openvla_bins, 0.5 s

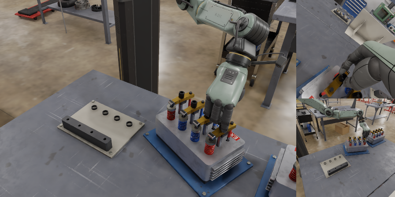R 209 70 740, -2 81 59, -59 47 -66, 0, tips 6 47 148, 30 67 150, 8 54 83, -13 51 74. Base. Camera 703, -1 -79 -61

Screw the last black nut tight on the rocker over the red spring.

128 128 128 128 128 128 0 132 128 127 124 129 128 128 128 128 128 128 128 128 128 128
